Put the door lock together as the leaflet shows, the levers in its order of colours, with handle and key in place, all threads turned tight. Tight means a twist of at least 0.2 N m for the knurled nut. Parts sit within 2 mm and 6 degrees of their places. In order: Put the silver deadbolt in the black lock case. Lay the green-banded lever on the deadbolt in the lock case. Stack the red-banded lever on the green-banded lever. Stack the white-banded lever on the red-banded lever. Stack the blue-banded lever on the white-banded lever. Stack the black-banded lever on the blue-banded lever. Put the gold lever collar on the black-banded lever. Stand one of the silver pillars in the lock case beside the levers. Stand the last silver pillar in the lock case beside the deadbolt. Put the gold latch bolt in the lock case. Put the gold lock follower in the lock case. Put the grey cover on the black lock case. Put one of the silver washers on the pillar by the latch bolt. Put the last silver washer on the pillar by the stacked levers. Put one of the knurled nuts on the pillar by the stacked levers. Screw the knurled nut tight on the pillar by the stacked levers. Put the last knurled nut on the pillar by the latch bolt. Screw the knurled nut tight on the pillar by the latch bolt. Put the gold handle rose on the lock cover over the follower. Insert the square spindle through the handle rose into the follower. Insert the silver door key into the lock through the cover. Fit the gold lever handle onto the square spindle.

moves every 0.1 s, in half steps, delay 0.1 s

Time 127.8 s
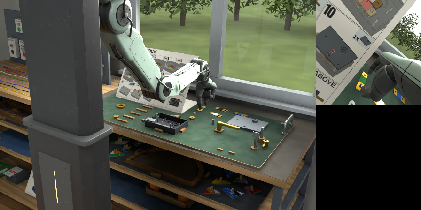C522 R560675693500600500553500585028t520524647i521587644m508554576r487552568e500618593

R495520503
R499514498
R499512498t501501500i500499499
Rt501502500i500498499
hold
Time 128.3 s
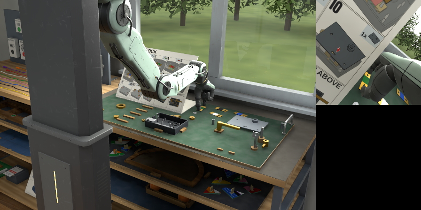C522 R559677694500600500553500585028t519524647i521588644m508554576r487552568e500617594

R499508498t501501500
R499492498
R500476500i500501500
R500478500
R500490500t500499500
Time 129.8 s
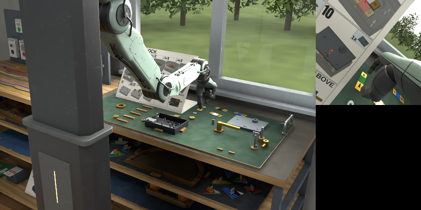C522 R560674693500600500553500585028t520524647i521588644m508554576r487552568e501618593

R489524506
R496522505
hold
R499512498
Rt501500501
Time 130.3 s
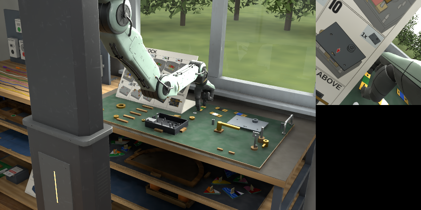C522 R559677694500600500554500584029t519523646i521588644m508554576r487552568e500617594

hold
R499508498
R499492498
R500476500
R500478500
R500490500
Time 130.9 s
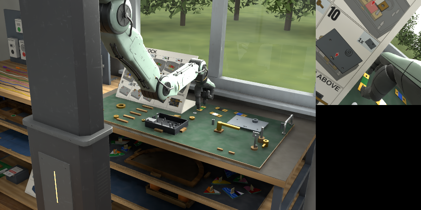C522 R558675694500600500554500584029t520523647i521588644m508554576r487552568e499618594

hold
hold
R509500495
R515500490
R511500492
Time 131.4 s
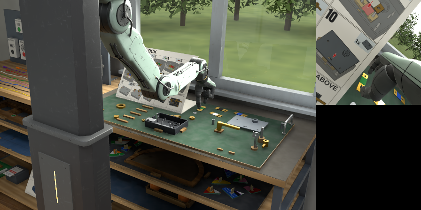C522 R560673693500600500554500584029t520523647i521588644m508554576r487552568e500618594

hold
hold
hold
R491508505
R486518507
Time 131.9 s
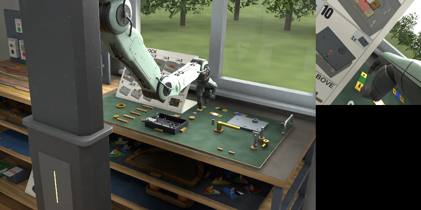C522 R561673693500600500554500584029t520523647i521588644m508554576r487552568e500618593

R489524506
R495520503
R498512501
hold
hold
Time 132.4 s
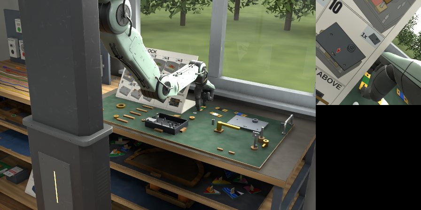C522 R559677694500600500553500584029t519523647i521588644m508554576r487552568e500617594

R500494500
R499476498t501501500
R500478500
hold
hold
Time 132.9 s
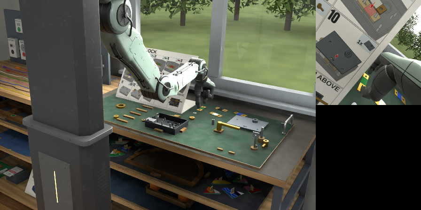C522 R558674694500600500554500584029t520523647i521588644m508554576r487552568e499618594

R500498500
hold
R502500499
R508500494
R515500490
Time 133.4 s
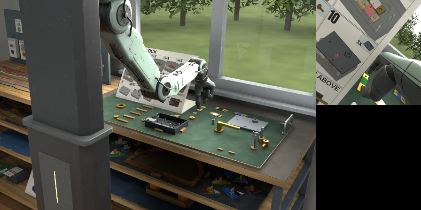C522 R559673694500600500554500584029t520523647i521588644m508554576r487552568e499618594

R512500494
hold
hold
hold
R491510505
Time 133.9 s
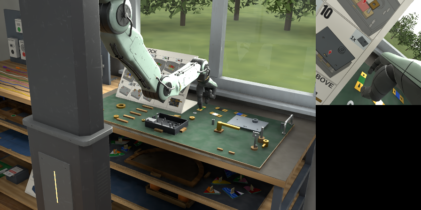C522 R561673693500600500554500584029t520523647i521588644m508554576r487552568e501617593

R484518508
R488522506
R495522503
R500514500500502500500
hold
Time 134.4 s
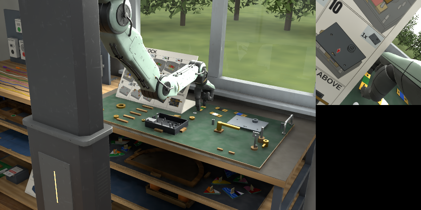C522 R558677694500600500554500584029t520523647i521588644m508554576r487552568e500617594

hold
R500492500
R499476498
R500478500
hold
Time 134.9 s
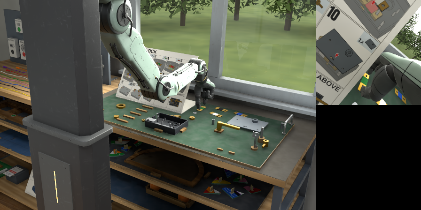C522 R559674694500600500554500584028t520523647i521588644m508554576r487552568e499618594

hold
R500498500
hold
R502500499
R508500494
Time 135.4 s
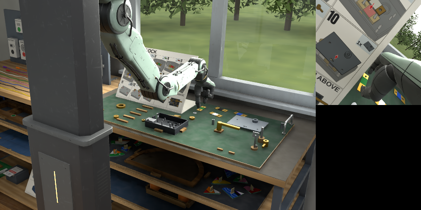C522 R558673694500600500554500584028t520523647i521588644m508554576r487552568e499618594

R515500490
hold
R504500498
hold
hold
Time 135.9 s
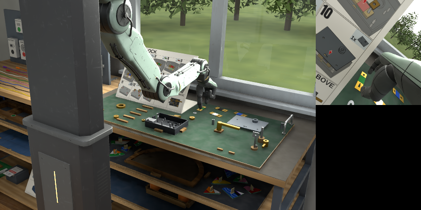C522 R561673693500600500554500584028t520523647i521588644m508554576r487552568e500618593

R492508506
R487518509
R488524506
R495522503
R500512500
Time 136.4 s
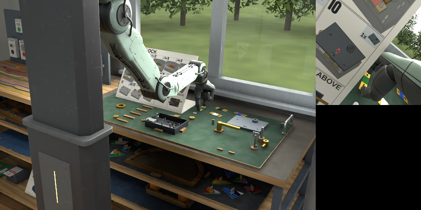C522 R559677694500600500554500584029t520523647i521588644m508554576r487552568e499618594

R499512498
hold
hold
R499492498
R499476498
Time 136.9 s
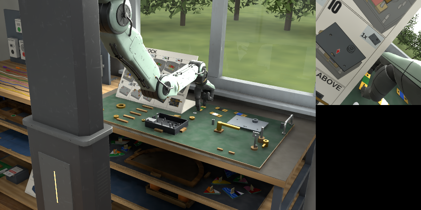C522 R558677694500600499554501584028t520524647i521588644m508554576r487552568e500617594

R503478501
R502490499
hold
hold
Rt499500500i500501501
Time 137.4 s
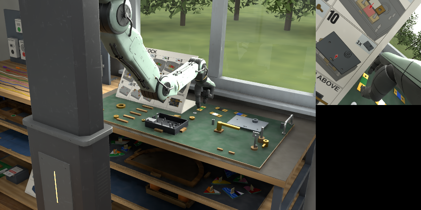C522 R559673694500600500554500584028t520523647i521588644m508554576r487552568e499618594

Rt500495501i500505503m500499503r500499502
Rt500487501i499514505m500499507r500497507
Rt500482501i499518505m500499512r500498508
Rt499485501i499515503m500499510r500499507
Rm500500507r500499506
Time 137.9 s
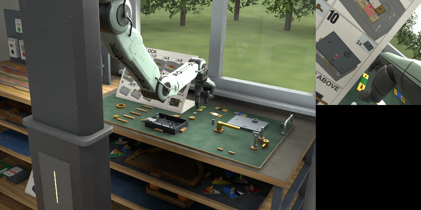C522 R559673694500600500554500584050t520509648i520604649m508553585r487549575e499618594

hold
Rt500499500
Rr500500501
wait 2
Rt500503500i500496500
Rt500506500i500495500
Rt500508498i500495500
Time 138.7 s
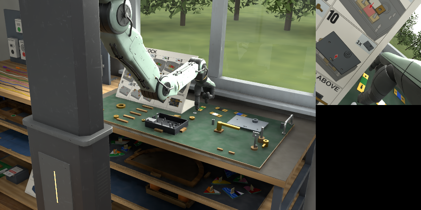C522 R559673694500600500554500584056t519505649i519607650m508553590r487549580e499618594

Rt500504499i500495498
Rt500503499i500495496
Rt500504498i500496500
Rt501513499i501489502m500500497r500500498
Rt500501497i500499498m499500500r500500501
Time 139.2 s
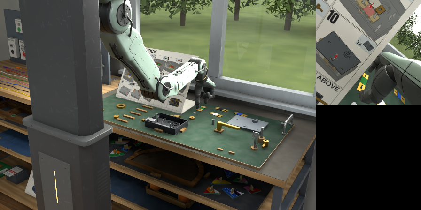C522 R559673694500600500554500584043t519514647i519599648m508553590r487549580e499618594

Rt501503501i501495499m500500499r500500499
Rt500509501i501491497m500500497r500500497
Rt501519499i502481496
Rt501516498i502486496m500500496r500500496
Rt501508499i501494498m500500496r500500497
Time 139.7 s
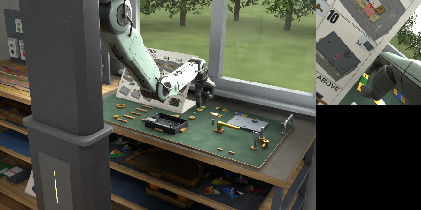C522 R559673694500600500554500584018t520530646i521581645m508553585r487549576e499618594

Rt499481499i498520501m500500505r500500504
Rt499484502i498515501m500500505r500500504
Rt499494502i499505500m500500501r500501501
Rt501508501i501490498m500500496r500500496
Rt500494498i500503495m500500502r500500502
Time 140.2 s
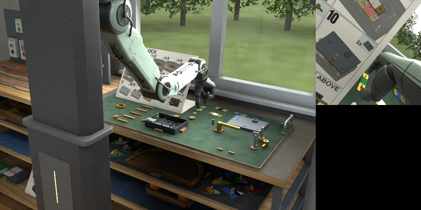C522 R559673694500600500554500584032t520521648i520590644m508553587r487549577e499618594

Rt500493493i500506493
Rt499492493
Rr500500501
Rt501502494
Rt500506498i500494499m500500498r500500498
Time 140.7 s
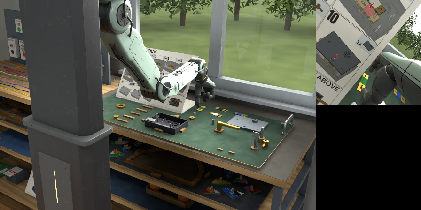C522 R559673694500600500554500584038t520517640i521594637m508553590r487549580e499618594

Rt500501497i500500499m500499500r500499500
Rt500500498i500501500m500499500r500500501
Rm500500501r500500501
hold
hold
Rt499496506i499504506
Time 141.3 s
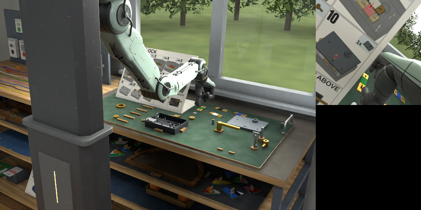C522 R559673694500600500554500584035t520519636i521594637m508552590r487548580e499618594

Rt499496508i499505508
hold
hold
hold
hold
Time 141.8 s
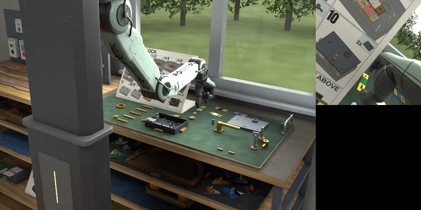C522 R559673694500600500554500584042t519515644i519599645m508552590r487548580e499618594

Rt500498500
hold
Rt500499500
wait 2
R507500496
R513500491
R511500492
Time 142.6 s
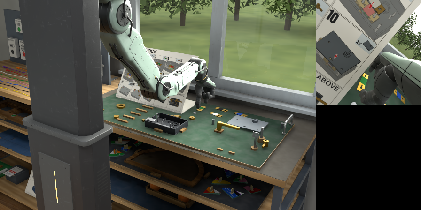C522 R559673694500600500554500584043t519514644i520599645m508552590r487548580e500618594

hold
hold
hold
R492508506
R485518510
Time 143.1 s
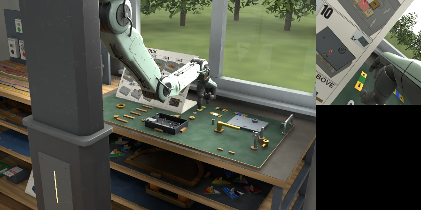C522 R561673693500600500554500584043t519514644i520599645m508552590r487548580e500618593

R488522506
R495520503
R500512500
Rt499500500
hold
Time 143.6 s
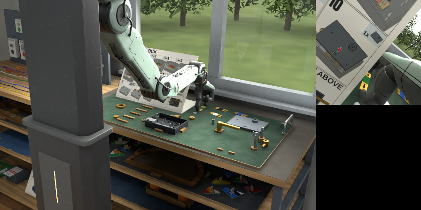C522 R558678694500600500554500584043t519514644i520598645m508552590r487548580e499618594

R500506500
Rt500502498i500499497
R499512498t501506491i501496492
R502520499i501495492
R502520499t501504492i501496492
R500516500t502504492i501496492
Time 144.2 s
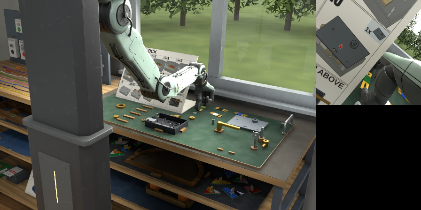C522 R558679694500600500554500584035t520519637i520594638m508552590r487548580e499617594

Rt501503496i501495494
Rt500504501i500494501m500500499r500500499
Rt499507502i501488502m500500496r500500496
R500506500t500512501i502485500
Rt500513499m500500496r500500496
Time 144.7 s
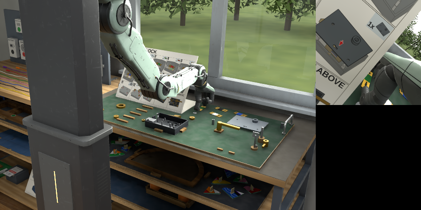C522 R559680694500600500554500584035t521519633i521594635m508553588r487548578e500617594

Rt500514497i502487496m500500496r500500497
Ri502486496m500500496r500500497
R498506496m500500496r500500497
R498498496m500500496r500501497
R499490498
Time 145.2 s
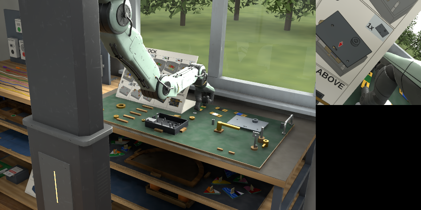C522 R558680694500600500554500584035t521519634i521593635m508553582r487549573e499617594

R502482499m500500497r500501497
R502476499m500501497r500501497
R500474500
R500482500
Rm500501499r500502499
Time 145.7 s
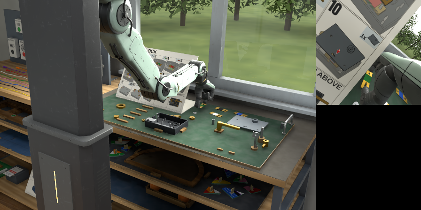C522 R558675694500600500554500584035t521519634i521593635m508553577r487550568e499618594

hold
hold
R501500502
hold
Re500486500
Re500476500
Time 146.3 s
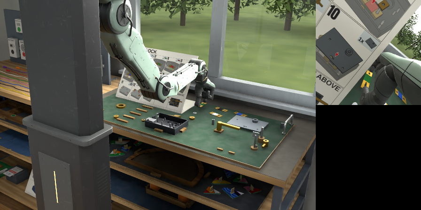C522 R559675694500600500554500584036t521519634i521593635m508554576r487552567e499618594

Re500470500
R499502498e500468500
Re501462502
Re502458504
Re502456504
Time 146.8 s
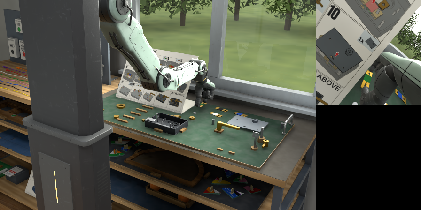C522 R559675694500600500554500584036t521519634i521593635m508554576r487552567e500609594

Re503454505
Re504452507
Re505454509
Re505458509
Re504462507
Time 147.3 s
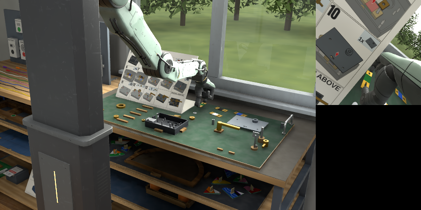C522 R559675694500600500554500584036t521519634i521593635m508554576r487552567e501596596

R500498500e504468507
Re503476505
hold
hold
hold
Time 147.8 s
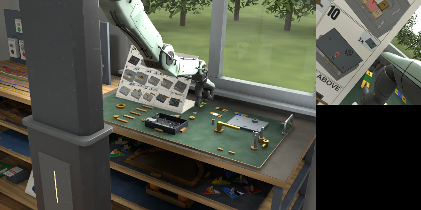C522 R559675694500600500554500584036t521519634i521593635m508554576r487552567e502588598

hold
R494484492500506500500
R487468484500512500500
R481464476500518500500
R473468466500524500500
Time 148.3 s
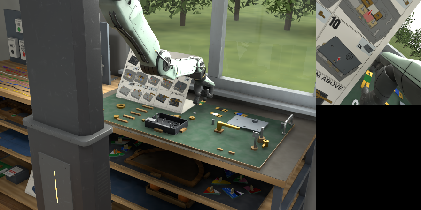C522 R557672692500600500558500581036t521519634i521593635m508554576r487552567e499593594

R466474461500530500500
R464480458500534500500
R463484456500534500500
R462488454498534501500
R462490452498536501500
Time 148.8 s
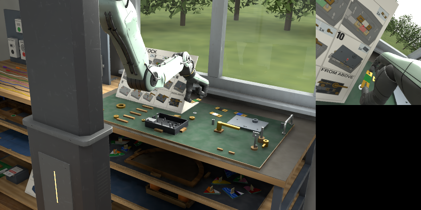C522 R549665682500600501578499562036t521519634i521593635m508554576r487552567e487605583

R464492453500536500500
R462494454500536500500
R462496454499536503500
R463498456499536503500
R463500456498534501500
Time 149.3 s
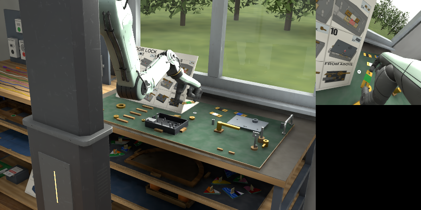C522 R537663668499600503596500529036t521519634i521593635m508554576r487552567e478610574

R462500454500534500500
R462500454500536500500
R462502454498536501500
R462504454498536501500
R461506455498536501500
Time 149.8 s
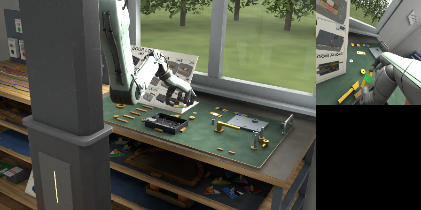C522 R527662655501600504600500495036t521519634i521593635m508554576r487552567e472613568

R461508455498536501500
R462508454500534500500
R462512454500534500500
R462518454498536501500
R464520458498532501500
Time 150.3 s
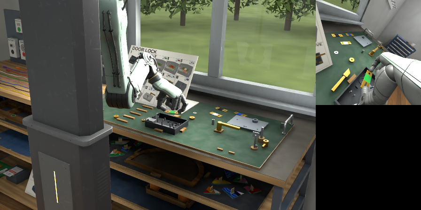C522 R517665642502600504593499463036t521519634i521593635m508554576r487552567e468615563

R469524462498528501500
R477526474498520501500
R487524484498512501500
R495514494
hold
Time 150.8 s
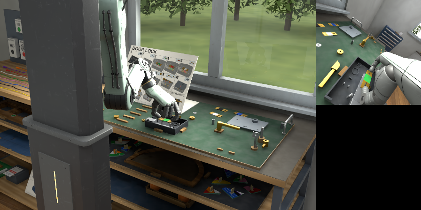C522 R511671634503600503584499445036t521519634i521593635m508554576r487552567e467615561

hold
hold
R502500499
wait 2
R502500499
hold
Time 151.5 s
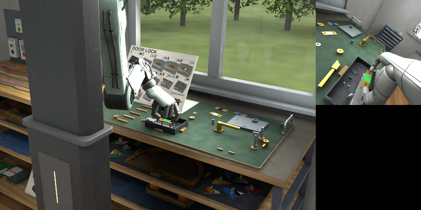C522 R511671635503600503584499445036t521519634i521593635m508554576r487552567e467615561

hold
hold
R500500500502500499500
R502502499504500498500
R501506497
R501510497
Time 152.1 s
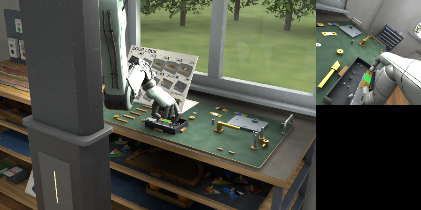C522 R511672635503600504584499445036t521519634i521593635m508554576r487552567e467616560

R500512500
R500514500
R500518500
R500520500
R500512500
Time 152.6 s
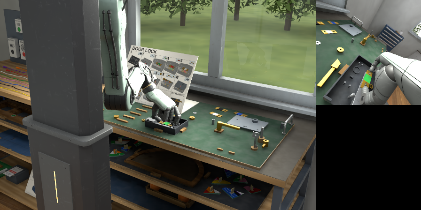C522 R511676634504600504584499445036t521519634i521593635m508554576r487552567e467616560

hold
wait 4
R498500501
hold
hold
hold
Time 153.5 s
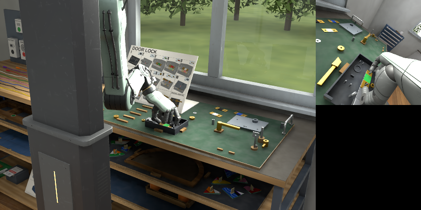C522 R511677634504600504584499445036t521519634i521593635m508554576r487552567e467616560

R500494500t500507499i501493499
R500490500t500501500i500499500
R500486500t500499501i500501501
R500482500t500499502i500501502
R499476498t499497504i499503504m500499502r500499502
R499472498t499497505i499502505m500499506r500498506
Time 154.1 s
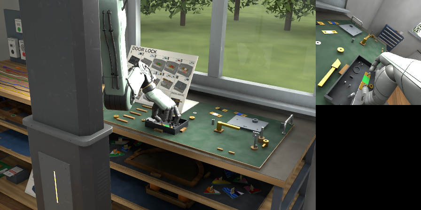C522 R511674635504600505584500445037t521519635i521594636m508554576r487552567e467616560

R500466500m500500507
R500466500m500500507r500499506
R500480500m500500507r500499506
R500494500m500499506r500499505
Rr500499504
